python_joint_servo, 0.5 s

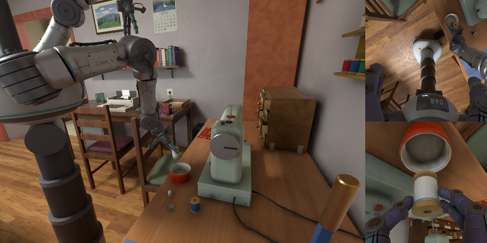R joints 107 -4 15 103 -143 -33 63, 380 -113 889, 51 -6 -86, 11 99 0, 23, tips 0 -18 96, 8 17 97, -8 16 97. L joints 154 -15 14 39 7 -112 112, 324 40 1332, 0 0 -100, 0 -100 0, 83, tips 0 50 96, 8 -49 97, -8 -49 97. Torso joints 420. Camera 64 -642 1213, 54 78 -32, 81 -58 -5
right.servo_j([1.872, -0.074, 0.268, 1.794, -2.489, -0.570, 1.104])
right.gripper.move(0.023)
right.move_thumb(0.000, -0.018, 0.096)
right.move_index(0.008, 0.017, 0.097)
right.move_middle(-0.008, 0.016, 0.097)
left.servo_j([2.685, -0.260, 0.245, 0.673, 0.127, -1.957, 1.955])
left.gripper.move(0.083)
left.move_thumb(0.000, 0.050, 0.096)
left.move_index(0.008, -0.049, 0.097)
left.move_middle(-0.008, -0.049, 0.097)
torso.move(0.420)

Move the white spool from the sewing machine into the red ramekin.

right.servo_j([1.735, -0.066, 0.263, 1.688, -2.536, -0.596, 1.110])
right.gripper.move(0.008)
right.move_thumb(0.000, -0.002, 0.091)
right.move_index(0.008, 0.006, 0.093)
right.move_middle(-0.008, 0.004, 0.093)
